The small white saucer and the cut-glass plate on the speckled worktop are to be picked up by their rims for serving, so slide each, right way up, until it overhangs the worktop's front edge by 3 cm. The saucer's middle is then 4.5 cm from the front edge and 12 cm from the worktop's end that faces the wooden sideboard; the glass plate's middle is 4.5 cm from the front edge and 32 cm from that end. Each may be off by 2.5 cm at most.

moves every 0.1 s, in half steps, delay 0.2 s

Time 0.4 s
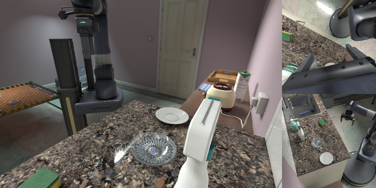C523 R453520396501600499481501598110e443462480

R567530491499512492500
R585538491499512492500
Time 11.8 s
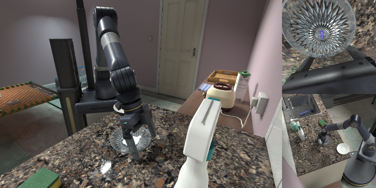C523 R506587346531593482550500587110e463483422

R440498536
R440498536
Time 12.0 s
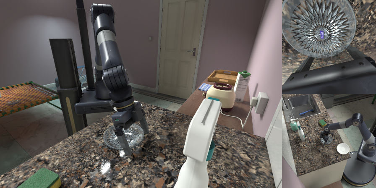C523 R499587350531593482550500587110e459480425

R440498536
R440500536
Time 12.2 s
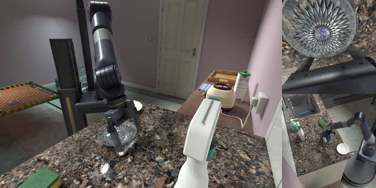C523 R492587353531593482550500587110e456478428

R441500534
R448500532
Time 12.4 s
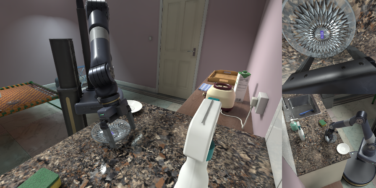C523 R486586357531593482550500587110e453475430

R457498526
R466498520
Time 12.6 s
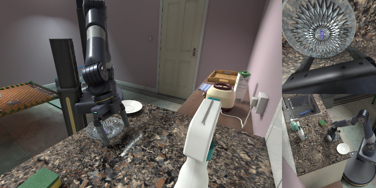C523 R479587361531593482550500587110e450474433

R475500514
R487500508
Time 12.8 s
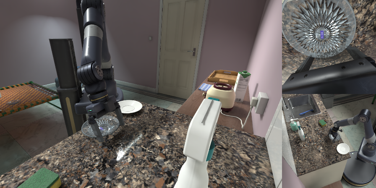C523 R475586363531593482550501587110e449473434

hold
hold
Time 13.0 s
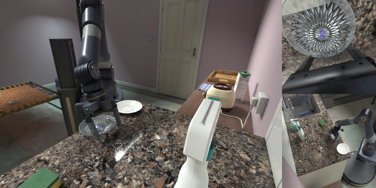C523 R473586364531593482550500587110e448472435

hold
hold
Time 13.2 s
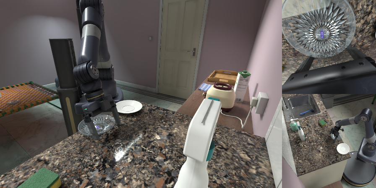C523 R473587364531593482550500587110e448472435

hold
R502500501
R500502500
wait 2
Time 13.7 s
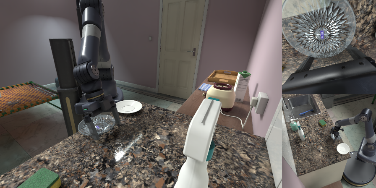C523 R473587364531593482550500587110e448473435

R502498501
hold
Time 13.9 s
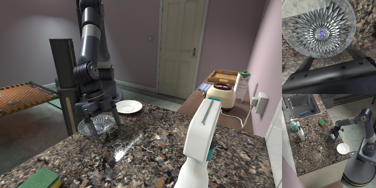C523 R473587364531593482550500587110e448473435

R507488497
R511476495
R516460492
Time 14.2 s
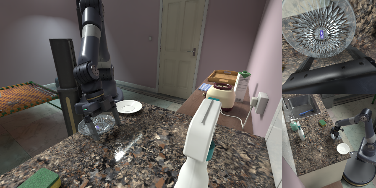C523 R473586364531593482550500587110e448472435

R520448489
R520438489
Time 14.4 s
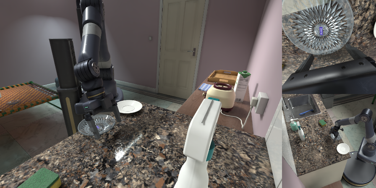C523 R475582363531593482550501587110e448471437

R517428490
R515422493
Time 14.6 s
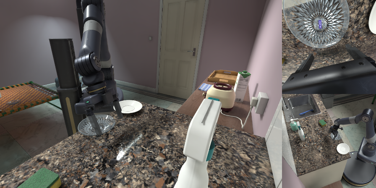C523 R477575362531593482550501587110e449470440

R511420495
R508428496
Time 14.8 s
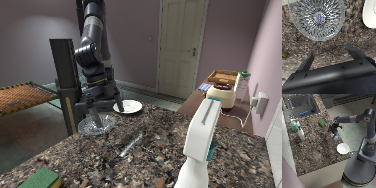C523 R478567361531593482550501587110e449469443

R508442496
R507458497
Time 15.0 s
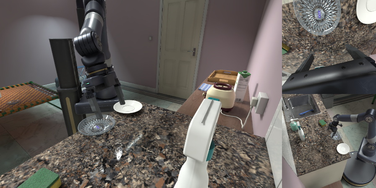C523 R479559360531593482550501587110e448468446

R503472500
R503484500
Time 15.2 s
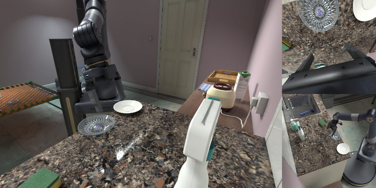C523 R480554360531593482550500587110e448467448

hold
hold
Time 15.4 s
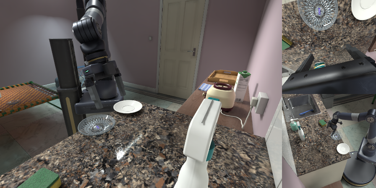C523 R480552360531593482550500587110e448467448

hold
hold
